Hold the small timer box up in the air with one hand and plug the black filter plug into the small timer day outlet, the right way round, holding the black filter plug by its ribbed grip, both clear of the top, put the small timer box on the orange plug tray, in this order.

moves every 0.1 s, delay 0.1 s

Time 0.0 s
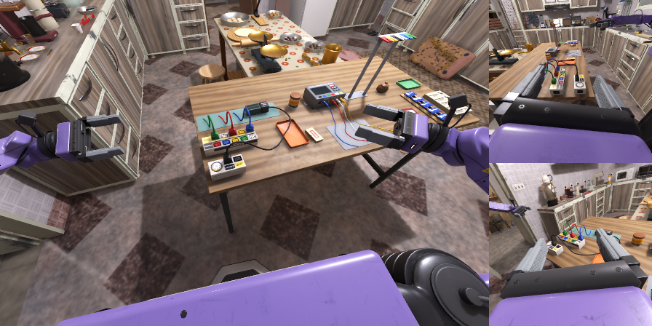C554 R579579343415507552553501585094e630575231 L415588338594507533530523408094e373548245

hold
R495502501500498499500 L503501501499500501500
R487506503500496496500 L509504502498500503493
R475513506499492493500 L518508504496499506500
R463519509499488489500 L526513506494499509493
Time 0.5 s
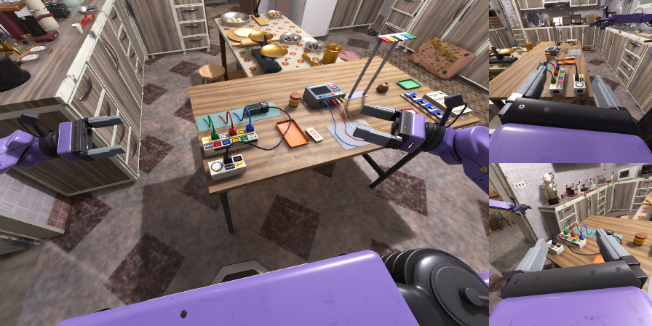C554 R575581344414510549549499587094e631574234 L417589339594510533530523407087e374547245

R453524512498485486500 L534517508492498512500
R448527513498483484500 L540520509491498514494
R445528513498482483500 L543521509490498516500
R445529513498482483500 L544522509490498517494
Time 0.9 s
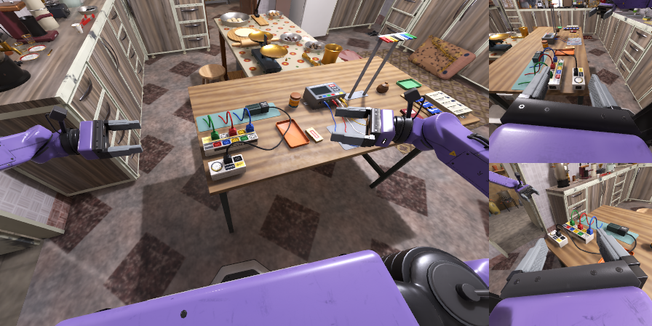C554 R560589348409525533533495594094e633572249 L429595341591526533529518406074e379540250

R445528513499482483500 L544522509490498517500
R446528513498482483500 L544522509490498517494
R446528513498482483500 L544521509490497516500
R446528513498482483500 L544521509489497516494
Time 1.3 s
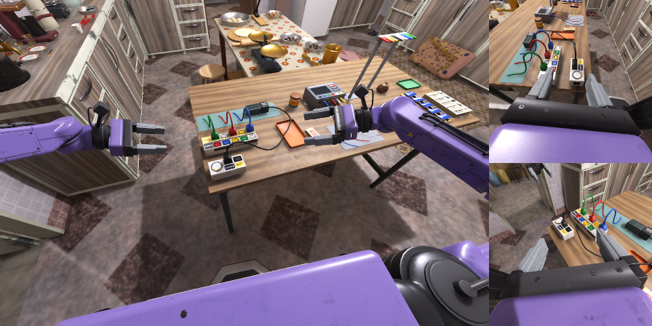C554 R542598352410542513511493599094e630573270 L443602344584546530528512405062e389531257

R447528513499482483500 L544521509489497516500
R447528513499482483500 L544521508489498516495
R447529513499482483500 L544522508490498516500
R447530513499483483500e451502562 L544522508490498516496
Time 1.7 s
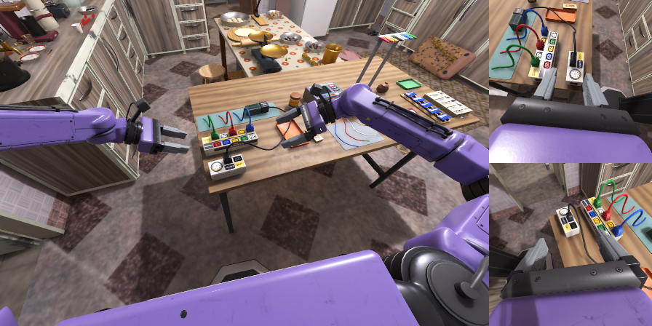C554 R525607356419558494489494599094e619574292 L457608347573563526529506404051e403524266

R447534511499484484500e448504556 L543525509491498516500
R447539507499486486500 L542529509492498514500
R450545502499489490500 L538532509494499511500
R454549497500493493500 L533535507495499507497
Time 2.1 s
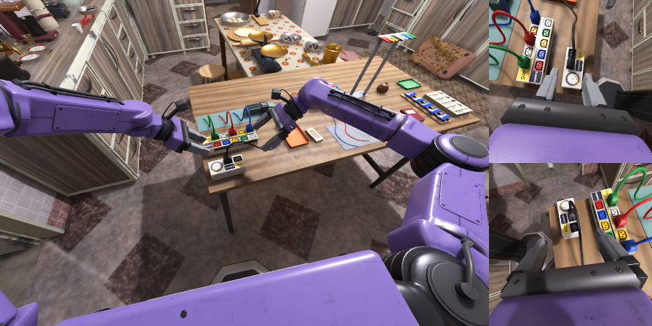C554 R508619359431570480472499596094e603576308 L470617350562576520530501405047e421523275

R463546494 L525531506497499504500
R472538493e481517510 L518526504
R483525495e491512504 L510517503
R491514497
